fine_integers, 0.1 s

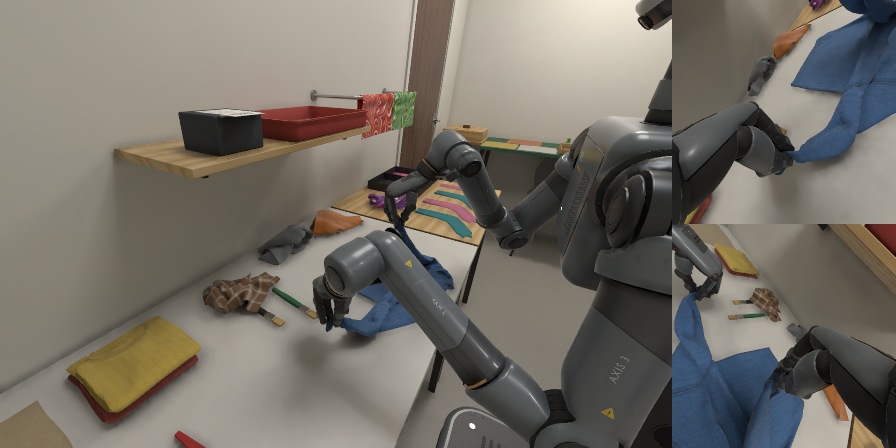R 468 -36 979, 0 -1 -100, 91 40 0, 0, tips 14 38 124, 24 51 125, 6 51 126, -13 48 121. L 483 249 860, -1 0 -100, -80 60 1, 0, tips 14 -36 124, 24 -50 125, 6 -53 126, -13 -47 121. Base. Camera 232 672 1317, 47 -77 -43, -85 -53 2
46814,-3619,97893,17129,26297,-117,0,1416,3776,12381,2378,5061,12495,560,5080,12571,-1261,4760,12101,48331,24926,86008,13942,-28060,-113,0,1356,-3623,12357,2368,-4955,12464,560,-5267,12629,-1259,-4741,12126,0,0,0

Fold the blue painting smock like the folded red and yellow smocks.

46736,-154,95849,16021,26976,-126,0,2363,8044,9956,2189,2597,11136,560,3616,11723,-1311,4804,12099,48621,24710,86001,13527,-28266,-116,0,2339,-7785,9974,2178,-2467,11100,560,-3738,11752,-1213,-4738,12124,4,0,0
